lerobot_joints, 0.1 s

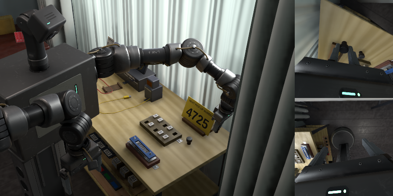R joints 125 17 -101 132 -67 24 -154, 372 -108 332, 0 0 -100, 0 -100 0, 110. L joints 92 60 -125 62 -74 16 89, 426 643 87, -22 1 -98, -5 -100 0, 26. Torso joints 789. Base. Camera 991 -520 1164, -53 61 -59, 75 66 0
{"right_j1.pos": 124.9, "right_j2.pos": 17.2, "right_j3.pos": -101.3, "right_j4.pos": 131.5, "right_j5.pos": -66.8, "right_j6.pos": 24.4, "right_j7.pos": -153.9, "right_grip.pos": 100, "left_j1.pos": 91.9, "left_j2.pos": 60.2, "left_j3.pos": -124.6, "left_j4.pos": 61.7, "left_j5.pos": -74.0, "left_j6.pos": 15.8, "left_j7.pos": 88.6, "left_grip.pos": 24, "t1.pos": 789.3, "forward.pos": 0.0, "left.pos": 0.0, "turn_left.pos": 0.0}

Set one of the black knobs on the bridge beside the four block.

{"right_j1.pos": 124.9, "right_j2.pos": 17.2, "right_j3.pos": -101.3, "right_j4.pos": 131.5, "right_j5.pos": -66.8, "right_j6.pos": 24.4, "right_j7.pos": -154.0, "right_grip.pos": 100, "left_j1.pos": 94.7, "left_j2.pos": 63.9, "left_j3.pos": -120.4, "left_j4.pos": 77.9, "left_j5.pos": -77.6, "left_j6.pos": 9.9, "left_j7.pos": 100.0, "left_grip.pos": 0, "t1.pos": 789.1, "forward.pos": -0.1, "left.pos": 0.0, "turn_left.pos": 0.0}
